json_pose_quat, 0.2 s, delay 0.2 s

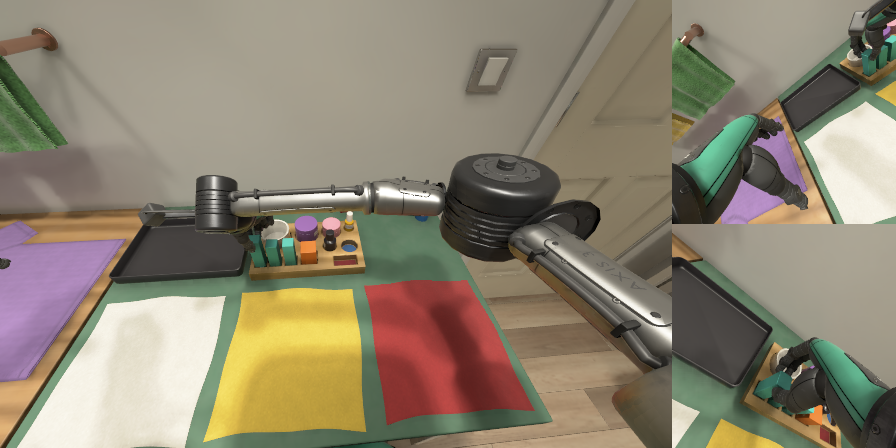R 518 137 884, 4 -1 -100, 100 1 4, 20, tips 15 29 124, 24 64 125, 6 64 125, -10 43 56, -22 42 51. L 330 432 1010, -1 1 -100, -100 0 1, 96, tips 15 12 123, 21 -106 124, 4 -106 125, -13 -107 122, -28 -104 102. Base. Head -5 36. Camera 149 -7 1282, 71 -7 -70, -9 -100 1
{"right": {"position": [0.518, 0.137, 0.884], "rotation": [0.018, 0.704, 0.710, 0.010], "gripper": 0.020, "thumb": [0.015, 0.029, 0.124], "index": [0.024, 0.064, 0.125], "middle": [0.006, 0.064, 0.125], "ring": [-0.010, 0.043, 0.056], "little": [-0.022, 0.042, 0.051]}, "left": {"position": [0.330, 0.432, 1.010], "rotation": [0.001, -0.707, 0.707, 0.006], "gripper": 0.096, "thumb": [0.015, 0.012, 0.123], "index": [0.021, -0.106, 0.124], "middle": [0.004, -0.106, 0.125], "ring": [-0.013, -0.107, 0.122], "little": [-0.028, -0.104, 0.102]}, "base": [0.000, 0.000, 0.000], "head": [-0.087, 0.630]}

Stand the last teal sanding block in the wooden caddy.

{"right": {"position": [0.518, 0.137, 0.874], "gripper": 0.005, "thumb": [0.018, 0.047, 0.119], "index": [0.023, 0.056, 0.122], "middle": [0.006, 0.055, 0.122], "ring": [-0.010, 0.044, 0.056]}, "head": [-0.087, 0.628]}
